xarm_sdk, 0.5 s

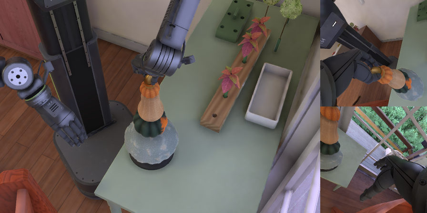R 416 -199 374, -1 0 -100, 92 39 0, 81, tips 13 -10 103, 18 89 104, 3 89 105, -11 91 102, -24 88 86. L 419 56 417, 0 -2 -100, 99 -15 1, 19, tips 14 -23 104, 21 -53 105, 5 -56 105, -8 -36 47, -18 -35 43. Base. Camera 961 -279 1179, -48 33 -82, 56 83 0
right.set_servo_cartesian([415.6, -198.7, 374.1, -179.7, -0.3, 112.8])
right.set_gripper_position(850)
right.move_thumb(12.6, -10.4, 103.2)
right.move_index(18.0, 89.4, 104.1)
right.move_middle(3.0, 89.5, 105.4)
right.move_ring(-10.9, 90.6, 102.2)
right.move_little(-23.9, 87.7, 85.9)
left.set_servo_cartesian([419.1, 56.1, 416.9, 179.6, 1.2, 81.1])
left.set_gripper_position(199)
left.move_thumb(14.3, -23.3, 104.4)
left.move_index(20.9, -53.4, 104.9)
left.move_middle(5.3, -55.9, 104.7)
left.move_ring(-8.3, -35.6, 47.3)
left.move_little(-18.5, -35.5, 42.5)
base.move(0.0, 0.0, 0.0)

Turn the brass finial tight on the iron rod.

right.set_servo_cartesian([414.8, -200.8, 374.4, -179.9, -0.5, 112.8])
right.move_thumb(12.6, -10.7, 103.5)
right.move_index(17.9, 89.6, 104.4)
right.move_middle(3.0, 89.7, 105.4)
right.move_ring(-10.9, 90.5, 102.2)
right.move_little(-23.1, 87.5, 85.5)
left.set_servo_cartesian([420.2, 54.5, 418.1, 179.7, 0.3, 62.2])
left.set_gripper_position(45)
left.move_thumb(11.9, -40.3, 99.1)
left.move_index(19.1, -45.1, 102.4)
left.move_middle(5.1, -48.0, 101.9)
left.move_ring(-8.4, -35.7, 47.2)
left.move_little(-18.2, -35.5, 42.4)
base.move(-0.3, 0.0, 0.0)
